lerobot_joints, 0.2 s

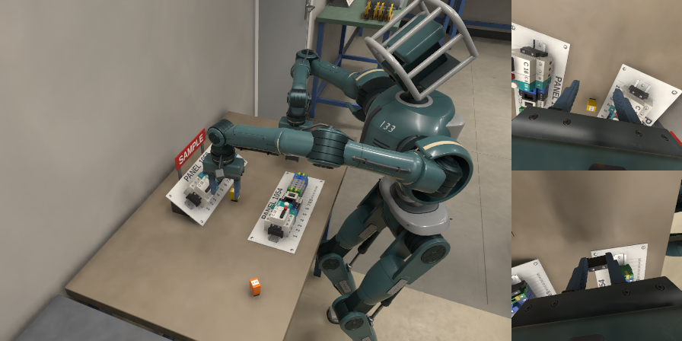R joints 94 61 -92 137 -88 90 11, 313 -209 94, 1 -1 -100, -90 43 -1, 33. L joints 111 1 -126 53 -51 78 108, 576 34 130, 0 0 -100, 92 -39 0, 62. Torso joints 398. Base. Camera 613 958 915, -11 -79 -61, -99 13 1
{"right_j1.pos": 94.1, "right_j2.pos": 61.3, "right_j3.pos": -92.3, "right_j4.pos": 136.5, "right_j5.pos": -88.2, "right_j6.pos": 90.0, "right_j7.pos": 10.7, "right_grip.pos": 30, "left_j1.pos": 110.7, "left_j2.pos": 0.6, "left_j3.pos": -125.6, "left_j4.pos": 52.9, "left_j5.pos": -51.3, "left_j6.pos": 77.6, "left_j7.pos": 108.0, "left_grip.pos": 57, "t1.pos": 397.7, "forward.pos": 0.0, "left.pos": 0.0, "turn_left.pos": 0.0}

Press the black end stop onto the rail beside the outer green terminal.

{"right_j1.pos": 92.1, "right_j2.pos": 50.9, "right_j3.pos": -92.4, "right_j4.pos": 138.5, "right_j5.pos": -89.6, "right_j6.pos": 88.7, "right_j7.pos": 26.1, "right_grip.pos": 20, "left_j1.pos": 110.7, "left_j2.pos": 0.6, "left_j3.pos": -125.6, "left_j4.pos": 52.9, "left_j5.pos": -51.3, "left_j6.pos": 77.6, "left_j7.pos": 108.0, "left_grip.pos": 57, "t1.pos": 397.7, "forward.pos": 0.0, "left.pos": 0.0, "turn_left.pos": 0.0}
